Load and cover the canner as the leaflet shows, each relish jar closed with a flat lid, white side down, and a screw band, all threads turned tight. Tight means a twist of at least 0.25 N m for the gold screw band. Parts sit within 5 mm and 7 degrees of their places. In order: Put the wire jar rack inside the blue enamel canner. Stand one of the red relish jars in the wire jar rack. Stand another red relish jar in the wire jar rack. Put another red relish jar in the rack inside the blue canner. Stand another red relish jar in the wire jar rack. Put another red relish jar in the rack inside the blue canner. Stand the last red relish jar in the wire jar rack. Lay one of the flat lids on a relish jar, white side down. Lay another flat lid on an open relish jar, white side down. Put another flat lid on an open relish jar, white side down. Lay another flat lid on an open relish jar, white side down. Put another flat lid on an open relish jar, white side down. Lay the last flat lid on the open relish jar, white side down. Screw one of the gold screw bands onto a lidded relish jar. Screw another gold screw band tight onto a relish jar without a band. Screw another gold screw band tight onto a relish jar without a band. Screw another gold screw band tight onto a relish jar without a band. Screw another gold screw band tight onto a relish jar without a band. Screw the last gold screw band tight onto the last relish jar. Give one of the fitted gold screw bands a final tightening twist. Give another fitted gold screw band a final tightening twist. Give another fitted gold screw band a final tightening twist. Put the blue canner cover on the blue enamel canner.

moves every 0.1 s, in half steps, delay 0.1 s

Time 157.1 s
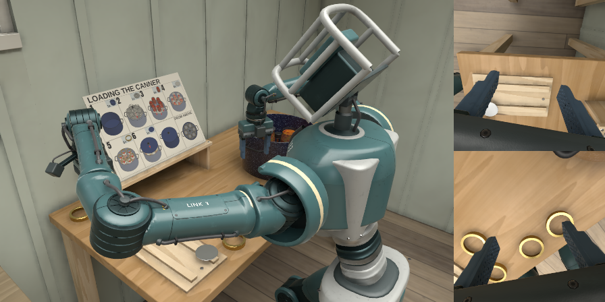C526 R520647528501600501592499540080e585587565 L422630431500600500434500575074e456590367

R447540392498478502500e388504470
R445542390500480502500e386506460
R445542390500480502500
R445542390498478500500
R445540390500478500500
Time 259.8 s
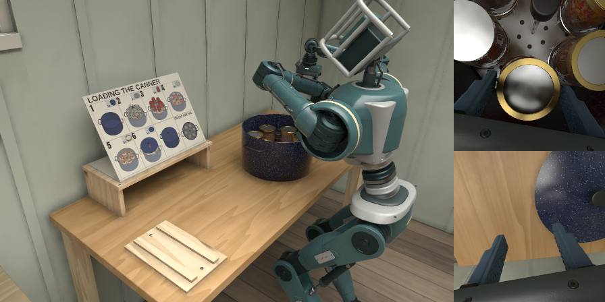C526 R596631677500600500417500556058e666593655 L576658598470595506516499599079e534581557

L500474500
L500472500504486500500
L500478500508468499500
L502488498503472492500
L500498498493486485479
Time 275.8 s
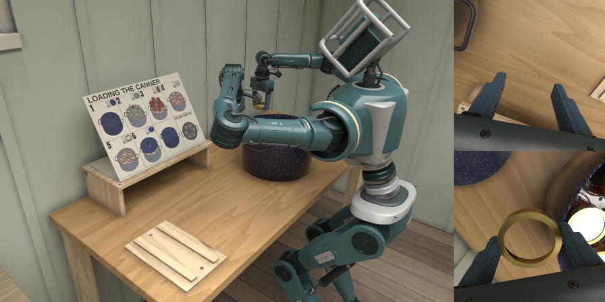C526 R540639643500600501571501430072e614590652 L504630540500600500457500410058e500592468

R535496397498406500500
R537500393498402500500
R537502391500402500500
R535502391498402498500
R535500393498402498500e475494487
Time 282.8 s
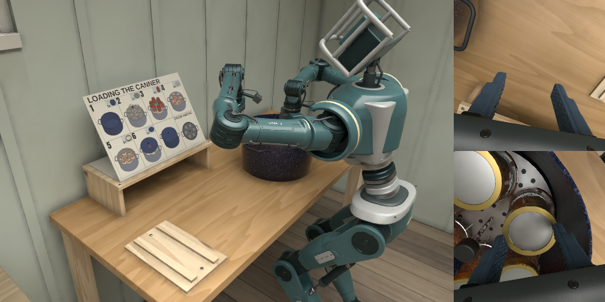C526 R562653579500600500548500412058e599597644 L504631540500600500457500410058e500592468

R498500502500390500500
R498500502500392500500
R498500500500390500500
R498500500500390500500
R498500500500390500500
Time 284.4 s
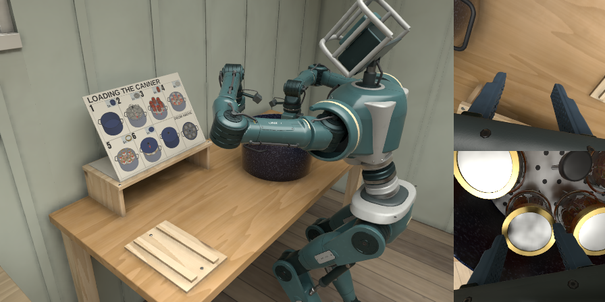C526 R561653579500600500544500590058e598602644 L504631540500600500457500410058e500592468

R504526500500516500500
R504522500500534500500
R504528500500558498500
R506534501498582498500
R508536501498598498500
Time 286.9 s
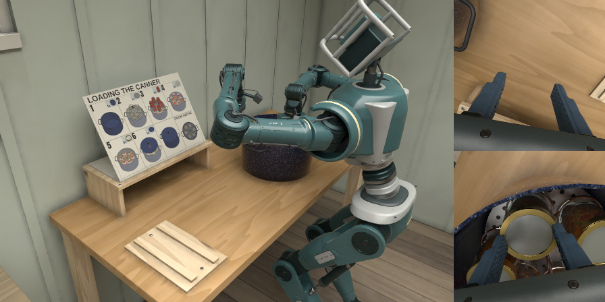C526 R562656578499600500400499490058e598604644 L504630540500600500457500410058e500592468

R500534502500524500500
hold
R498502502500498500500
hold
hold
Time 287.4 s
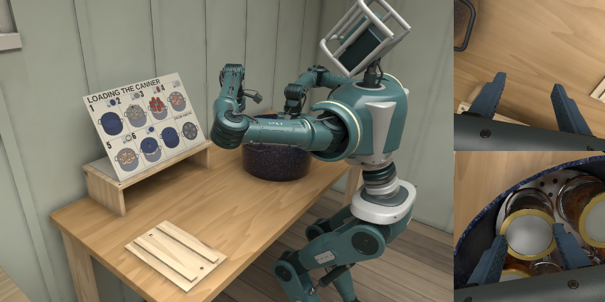C526 R562656578500600500401500515058e598604644 L504631540500600500457500410058e500592468

hold
hold
R500482500 L503496506499484494500
R502460500 L507488515495466485540
R499440506 L511476525494446477540
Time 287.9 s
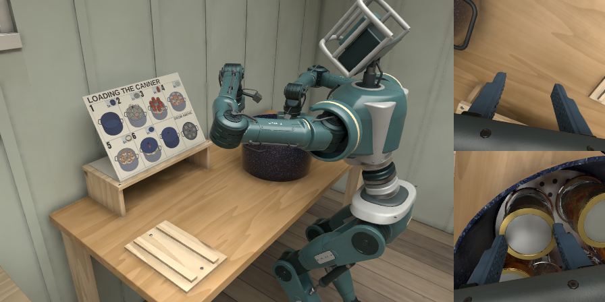C526 R562654578500600500401500515058e598603644 L504630541502600500462501408058e499592468

R500430518500498500506 L515468534495426469540
R500446540500494498500 L516462540502416464539e499488514
R502468562500490498500 L515460546508412463500e502492498
R503486591500486500500 L513460548512414463500e506498483
R503496611500484500500 L509464545515420467500
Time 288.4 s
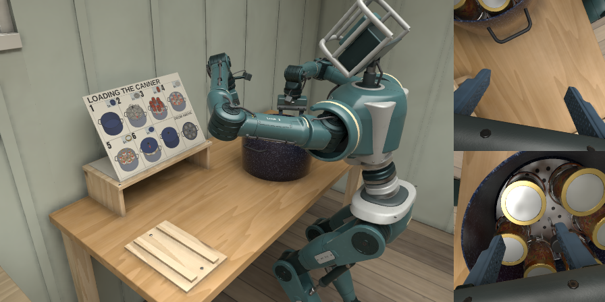C526 R562639589500600500400500509064e609597650 L508620552532594514538501408103e499589472

R502502619500482500500 L506472535514438477500
R502502619500482500500 L504482523511460487500
R504502621500482500500 L501492512507480493500
R503500623502482500500
R502502619502482500500
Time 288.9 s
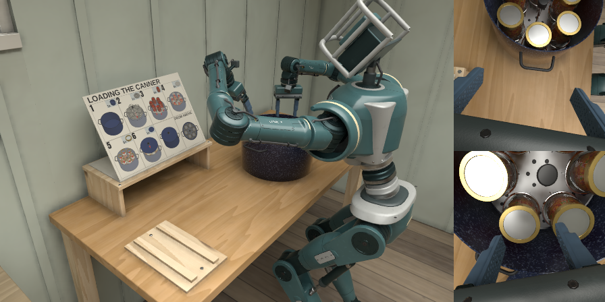C526 R563639623500600499400500492064e630601658 L509614559535585538573500432110e500590468

R502504619502482500500
R502508621502480500500 L500500500
R502516619502480500500
R502532615500482500500
R500546613500484500500
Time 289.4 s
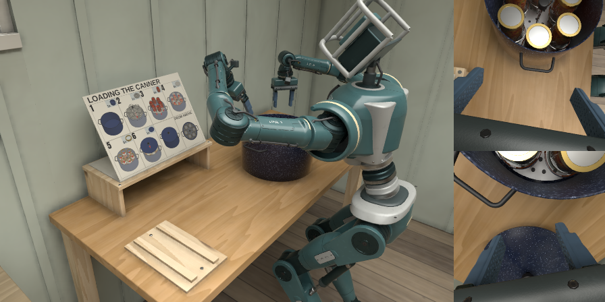C526 R564642655500600499403500475064e638604659 L509614559536585538573500431110e500590468

R501554611502484500500
R501556609502482500500
R501554609502482500500
R499554606502484500500 L500502500500498500500
R499552602502484502500
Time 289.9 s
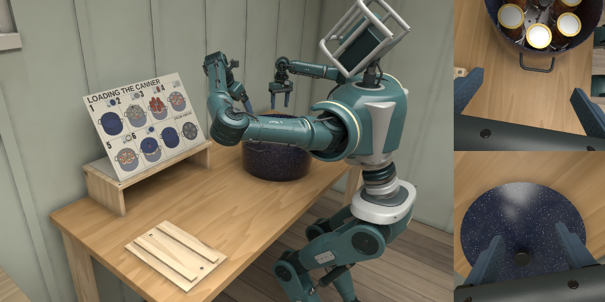C526 R566656686501600499409500460064e634609659 L509614559535585538573500432110e500590468

R498548594502486502500 L500500500500500500500
R497536572504488500500
R495524546504492500500
R496512524502496500500
hold
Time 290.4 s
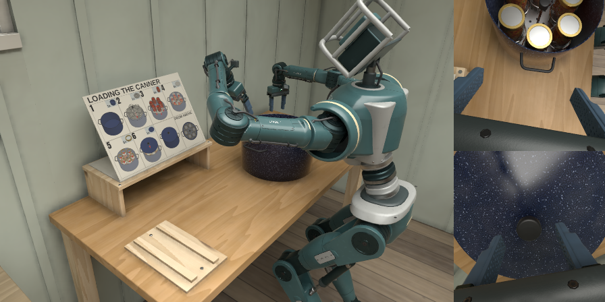C526 R566666706500600499413500450064e622611656 L509614559535585538573500432110e500590468

hold
hold
R500500500
hold
L507504507500500502500
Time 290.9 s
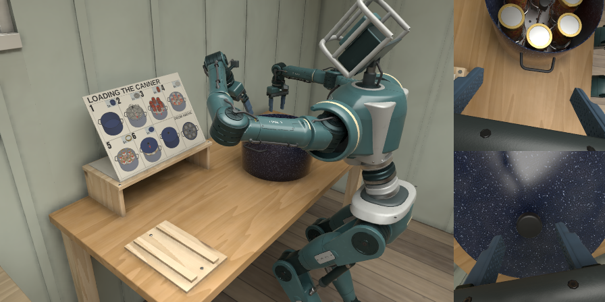C526 R566666706500600500413500450064e622611656 L509614559535585538573500432110e500590468

L518510520496500504500
L536518538491498507474
L556526560489498511500e489470563
L571532574487498513500
L576534580484498514500
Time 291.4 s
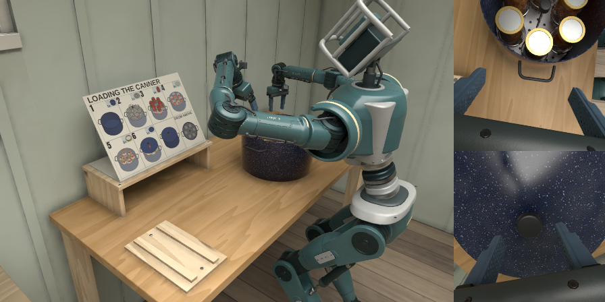C526 R566666706500600500413500450064e622611656 L519618569529590532574500432096e498584482

L580534583484498514500
L580534583486496515500e517458622
L580536583486496515500e531460628
L578534582485498512500e542472633
L578532582485498512500e557480633
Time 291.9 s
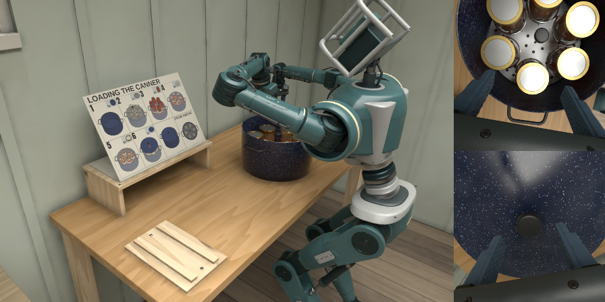C526 R566666706500600500413500450064e622611656 L539627590517596520575501434084e501576510

L578534582484498514500e569488628
L578534581486498515500e582496623
L576534578487496513500e589508614
L567540569487498511500e585520595
L549554551491498507500e565530569
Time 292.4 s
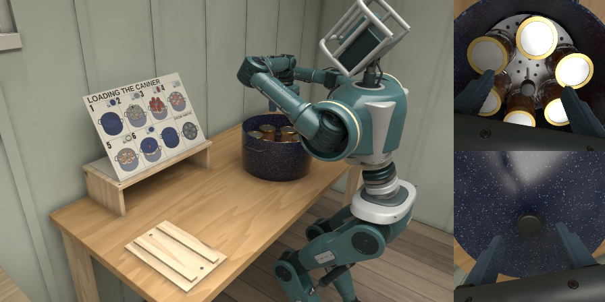C526 R566666706500600500413500450064e622611656 L561637612504600505576500435084e522574545

L527558529496498504500e536530540
L509552513
L502536504
L500516502
hold
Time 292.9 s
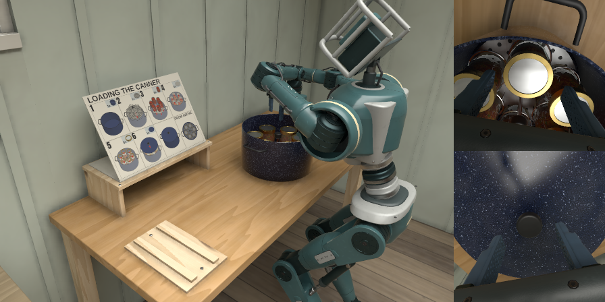C526 R566666706500600500413500450064e622611656 L569651620500600500577500436084e532582556

hold
hold
L496510498
L494524497
L496536498
L498540500
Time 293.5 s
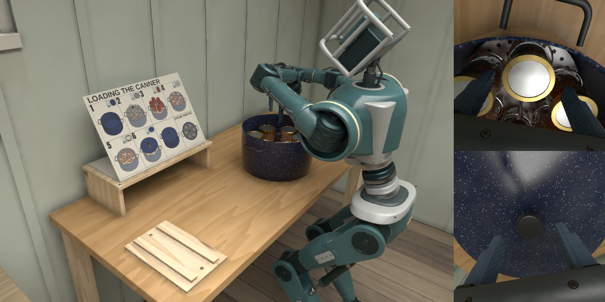C526 R566666706500600500413500450064e622611656 L568654619500600500577500436084e531584556

L500536500
L500524502
L500512500
hold
hold
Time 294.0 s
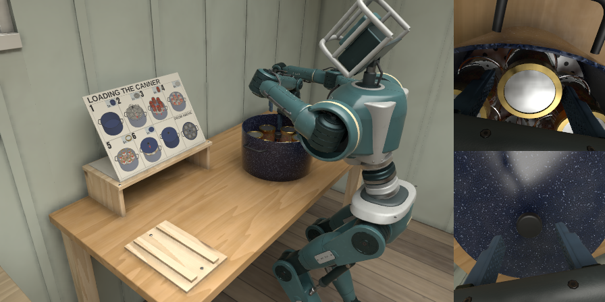C526 R566666706500600500413500450064e622611656 L568661619500600500577500436084e531587557

L498500500500500500478
hold
L500500500
hold
hold
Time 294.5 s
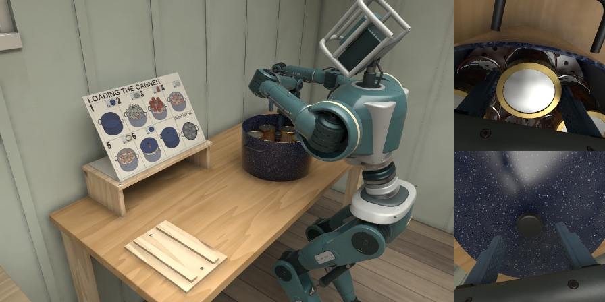C526 R566666706500600500413500450064e622611656 L568661619500600500577500436072e531587557

L500496502
L500492502
L502490502
L504492500
L504498500
R500500500 L504504500500500500510
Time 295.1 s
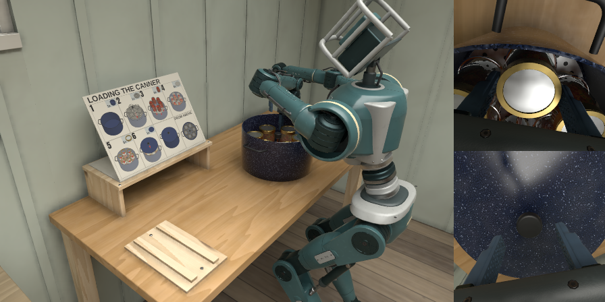C526 R566666706500600500413500450064e622611656 L568661619500600500577500436072e531587557

hold
hold
hold
hold
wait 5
L502482500e506482499
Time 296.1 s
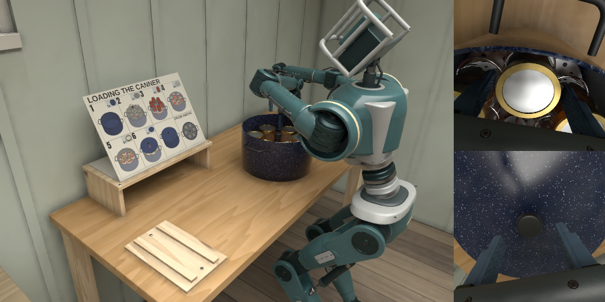C526 R566666706500600500413500450064e622611656 L569661620500600500577500436082e531587558

L502460500
L500436500
L496420500500496500500
L484426502500484500500
L471444505500470500503
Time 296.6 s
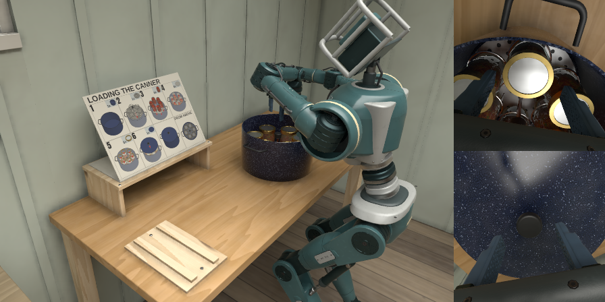C526 R566666706500600500413500450064e622611656 L568646620500600501579500438082e532579555

L451466509500450500500e495478487
L435486509500432500500e491486489
L426498512500424500500e487496489
L428508513500426500500e487504493
L443524510500440502500e488512497
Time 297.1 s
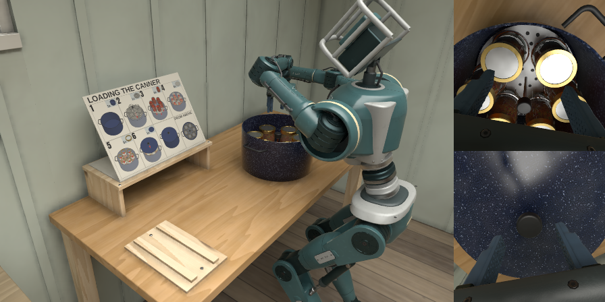C526 R566666706500600500413500450064e622611656 L552640622500600500600500491085e529576552

L461540506500460502500e490518499
L479548504502480500500e492520503
L492542503502492500500
L498524500
hold
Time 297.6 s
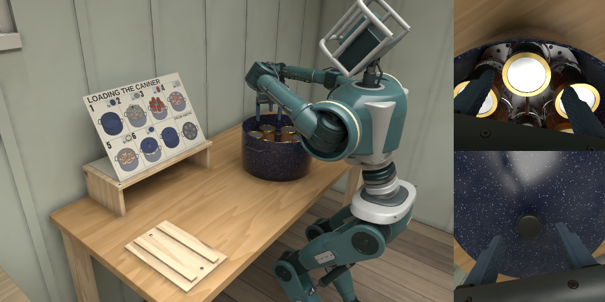C526 R566666706500600500413500450064e622611656 L545650624500600500598500518085e527581552

hold
hold
L498512498
L495524493
L496536496
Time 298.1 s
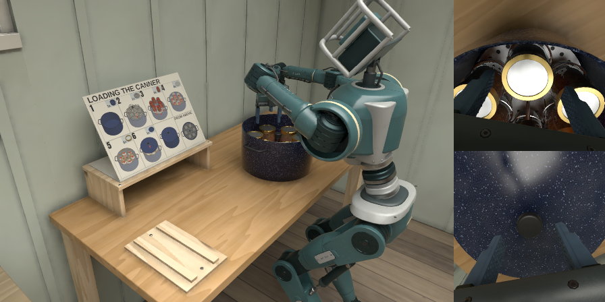C526 R566666706500600500413500450064e622611656 L544653623500600500598500518085e526582552

L498542500
L500536500
L500524500
L500512500
L500504500
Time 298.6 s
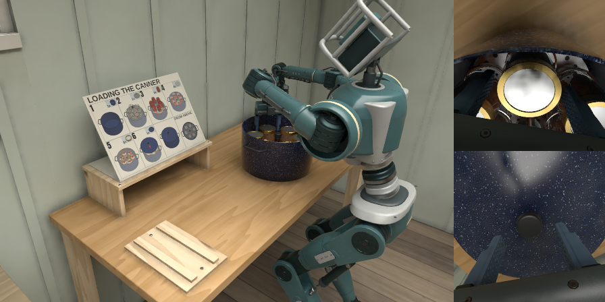C526 R566666706500600500413500450064e622611656 L544661623500600500598500518085e525586553

hold
L500500500500500500477
hold
hold
hold
L500498500
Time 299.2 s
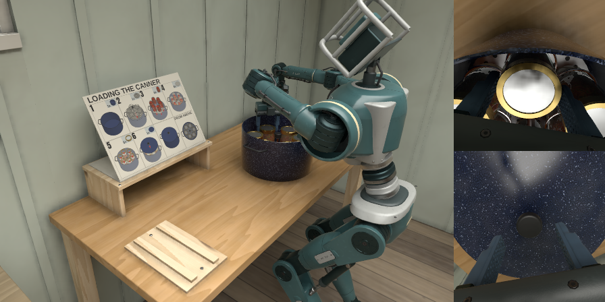C526 R566666706500600500413500450064e622611656 L544661623500600500598500518073e525586553

L500494500
L500492500
L502490502
L504492504
L504498504
L502502500500500500510
L500500500
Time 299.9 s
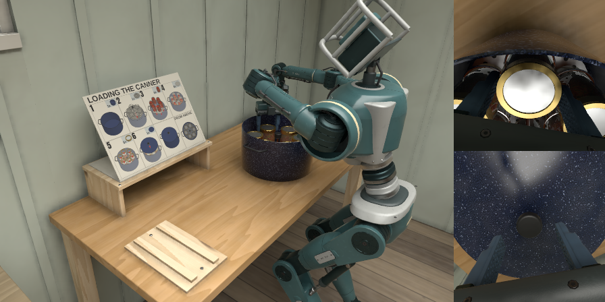C526 R566666706500600500413500450064e622611656 L545661623500600500598500518073e526587554

hold
hold
hold
hold
L502480498e504484498
L500454498e505472494
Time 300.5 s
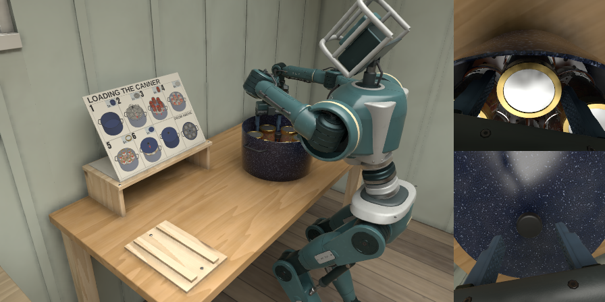C526 R566666706500600500413500450064e622611656 L545661623500600500598500518082e526585553

L498430498500498500500e505462488
L495416493500494500500
L486426480500478500500
L472450463500460500500
L452474443500440500500e466462444
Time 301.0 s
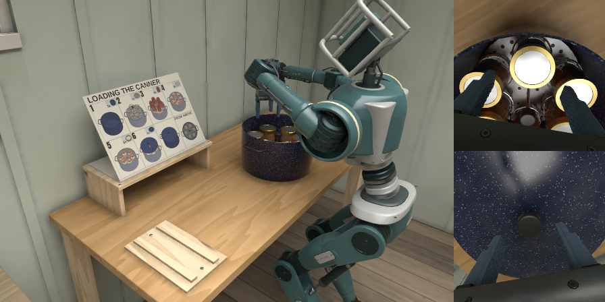C526 R566666706500600500413500450064e622611656 L542642620499600501596500529082e524575547

L441496430500424500500e459464433
L450520441500434500500e465482446
L462538458500452500500e473498465
L478548478498474500500e483510486
L491546491498490500500
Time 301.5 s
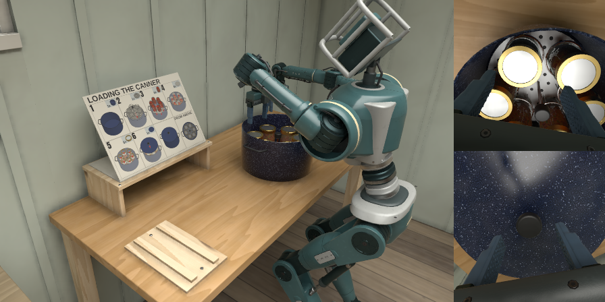C526 R566666706500600500413500450064e622611656 L530644606499600501568500574082e516570535

L498530498
hold
hold
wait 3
L500498500
hold
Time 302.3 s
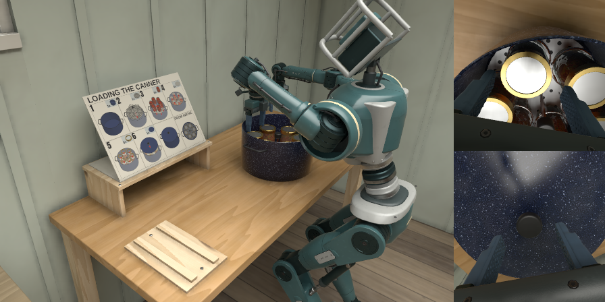C526 R566666706500600500413500450064e622611656 L529651605500600500564501577082e515572536

hold
L498500500
hold
L500502500
L498512496
L495524491
L495536493
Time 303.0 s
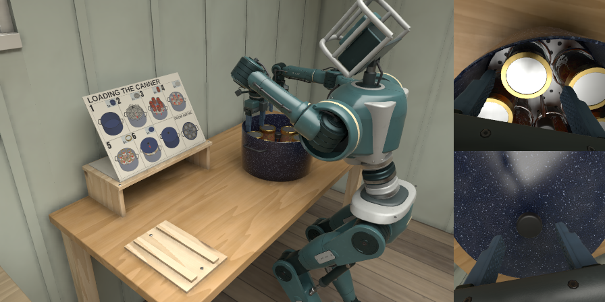C526 R566666706500600500413500450064e622611656 L529652604499600500564501577082e514573535

L498542498
L500538500
L500526502
hold
L500502500
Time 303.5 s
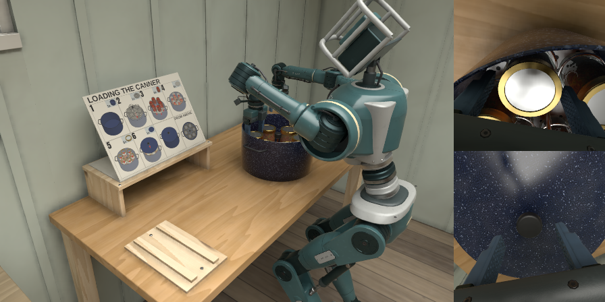C526 R566666706500600500413500450064e622611656 L529661604500600500564501577082e513578537

L500500500502500500479
hold
hold
hold
hold
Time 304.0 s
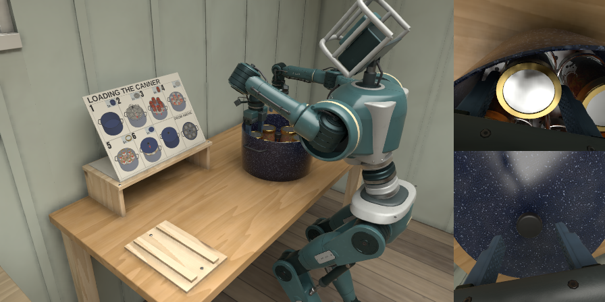C526 R566666706500600500413500450064e622611656 L529661604500600500564500577072e513578537

L498496500
L500492500
L502490502e508490503
L504492502
L504498502
L502504502500500500510
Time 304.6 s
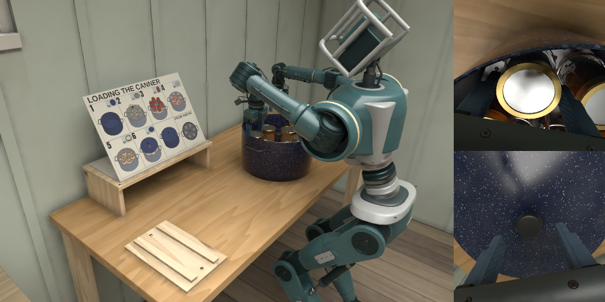C526 R566666706500600500413500450064e622611656 L529661604500600500564500577072e514577537

hold
hold
hold
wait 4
L500502498
hold
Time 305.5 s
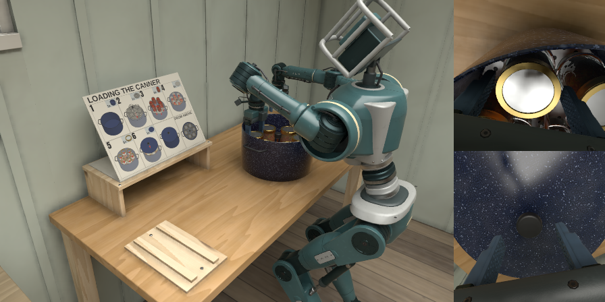C526 R566666706500600500413500450064e622611656 L529661605500600500564500577082e514577537

hold
hold
L500480500
L502456500
L502432500
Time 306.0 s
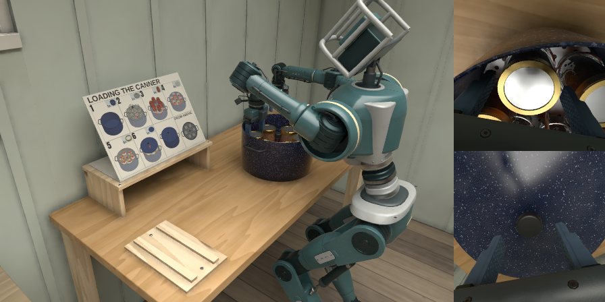C526 R566666706500600500413500450064e622611656 L529657604500600500564500577082e514575536

L498416496500504500528e508460481
L493416485502518504500
L487426472507536507500
L479440454513556509500
L472450439519576512500e467480396
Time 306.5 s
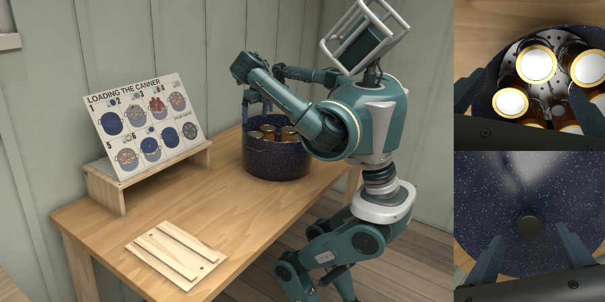C526 R566666706500600500413500450064e622611656 L526636598496600507582500557110e512566523

L473454433521586510500
L475454431523590506500
L477456429526592501500e462544367
L479458429524590497500e473554377
L483458432523586494500e482558398
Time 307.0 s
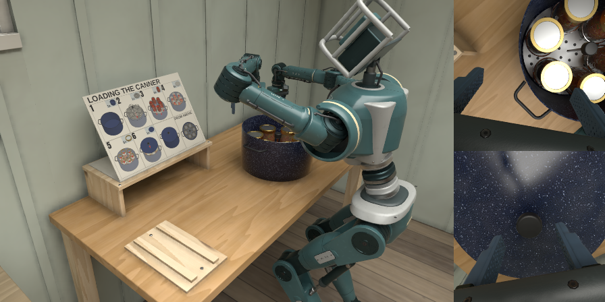C526 R566666706500600500413500450064e622611656 L519623579508594532597500475110e501573488

L487460434521580490500e490554421
L491470449515562490500
L493480467509542493500
L497490486502520496500
L498498496500506498500
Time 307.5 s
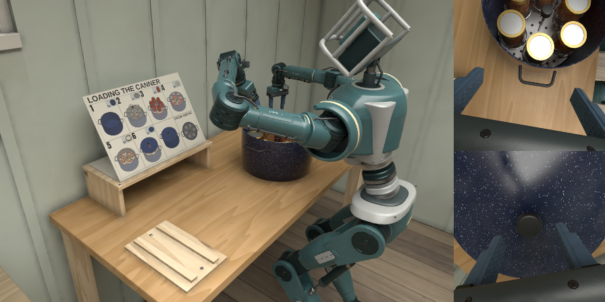C526 R566666706500600500413500450064e622611656 L517616567531589535574501433110e500582475

L500500500
hold
R500502500
R500514504
R497532506
R498548504
